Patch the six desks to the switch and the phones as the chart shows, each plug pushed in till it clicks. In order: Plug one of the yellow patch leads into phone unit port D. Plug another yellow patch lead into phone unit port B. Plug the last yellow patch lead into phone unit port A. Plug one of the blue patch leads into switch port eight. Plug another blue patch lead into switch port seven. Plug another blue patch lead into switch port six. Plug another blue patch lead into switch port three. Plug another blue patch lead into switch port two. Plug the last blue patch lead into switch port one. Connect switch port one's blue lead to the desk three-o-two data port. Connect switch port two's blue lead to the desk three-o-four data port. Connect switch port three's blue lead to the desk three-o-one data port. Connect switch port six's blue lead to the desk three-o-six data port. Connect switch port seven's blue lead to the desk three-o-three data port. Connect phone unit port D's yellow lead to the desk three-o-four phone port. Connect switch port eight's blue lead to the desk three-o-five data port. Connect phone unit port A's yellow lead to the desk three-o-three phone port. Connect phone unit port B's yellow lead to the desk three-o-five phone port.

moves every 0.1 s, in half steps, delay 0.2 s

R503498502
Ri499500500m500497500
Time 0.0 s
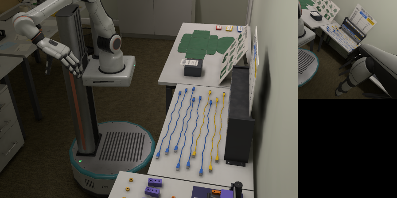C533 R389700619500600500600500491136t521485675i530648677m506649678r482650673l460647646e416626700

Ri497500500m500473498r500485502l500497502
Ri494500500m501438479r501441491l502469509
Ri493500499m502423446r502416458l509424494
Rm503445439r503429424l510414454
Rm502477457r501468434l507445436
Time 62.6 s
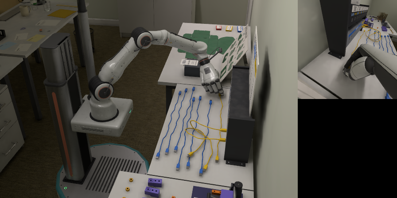C533 R603779688546588495490500401000t523557675i523580678m509562604r486557592l470556583e485686683

R480498506500530500500t500509497i502489496m500500498r500500498l500500498
R480498506500530500500t501517494i503482494m500500495r500500496l501501496
R486490503500524500500t502515494i503485494r500500496
R493476500500514500500m500500495r500500496l501501497
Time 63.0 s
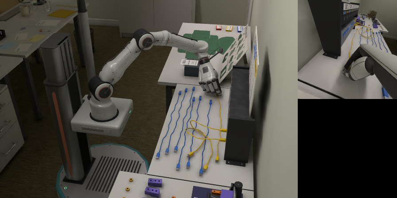C533 R599780689546588488473501404000t522557675i523577677m509562604r486557593l470556583e488690686

R499468497499506502500i502487495m500500496r500500496l501501497
R502464497m500500496r500501496l500501497
R502474497500502500500t501514495i502487495m500500496r499501496l500501497
R501486498t500506498i500495498m500500496r499501496l500501497
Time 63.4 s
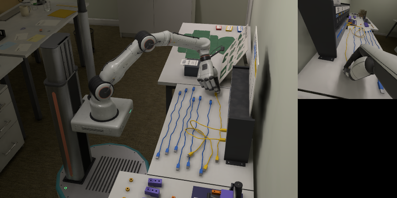C533 R598776689544588482462500407000t522559674i524575676m509562597r486557587l470557578e490693688

Rt499498501i499502501m500500496r499501496l500501497
Rt499496501i499504501m500501496l500501497
Rm500501499r500502500l501500500
R497496498500494500500t500496500i499505501m500500502l501499502
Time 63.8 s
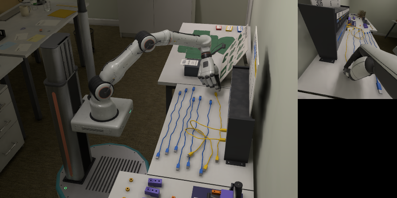C533 R598773689543588482461500408000t522558675i524576677m509562593r486558582l469559574e490693687

R497496498499488502500t500488501i499513502r500498503l501497504
R494492494497480505500t500480501i498521501m500499510r500498508l501497508
R493492493496472510500t500480501i498520500m500499506r500499506l500499506
R494488491496468510500i499512500r500500504l500500505
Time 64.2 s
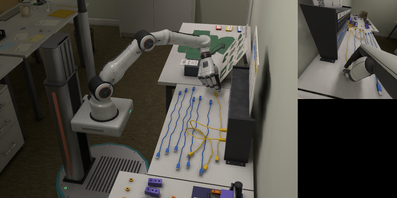C533 R598772689544588483465500406000t521552676i523582678m509563593r486559583l470558575e489691687

R494488491495466508500t500495500m500500503r500500503
R495488492495466508500i500501500r500500503l500500502
R494488494496468510500r500500503l501500502
R495488492496466510500m499500503r500500503
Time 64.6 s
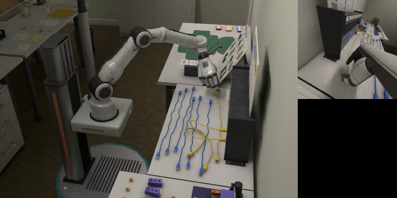C533 R597771688540591490488494401028t521533677i521602679m509562600r486557590l469556582e483684683

R494490491495466508500m499500503l501499501
R493490493495466508500
R494490494496466510500
R495490492496466510500
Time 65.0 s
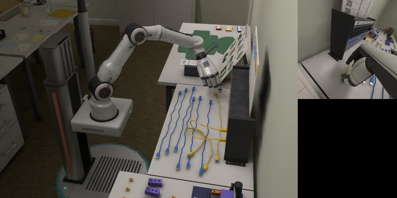C533 R596769687535594496514491401028t521532676i521602678m509561604r486557593l470556584e477677679

R495494492496466510500
R494498494497468508500
R495500492496468507500
R497500493495466508500
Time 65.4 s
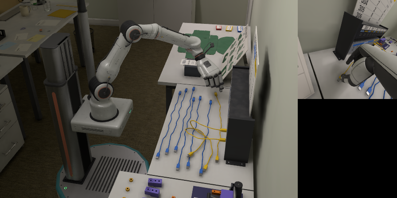C533 R595768686528596502540490409028t521532676i521603678m509561605r486557594l470555585e472672675

R496502495496466510500
R495502492496466510500
R495502492496466507500
R496502495496466507500
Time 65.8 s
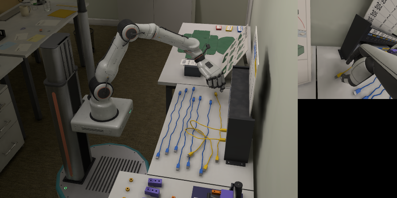C533 R595769685520598504562490423028t521532676i521603678m509561605r486557594l470555585e468669671

R496502495496466510500
R496502495496468510500
R497502493496468510500
R496502495497472508500
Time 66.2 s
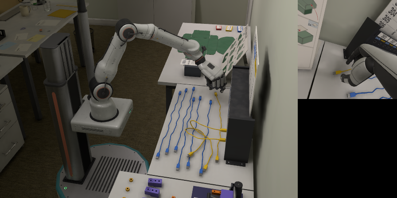C533 R594771684512599505581493442028t521532676i521603678m509561605r486557594l470555585e466668667

R498500496500478504500
R497498498499488502500
R497498498500496500500
hold
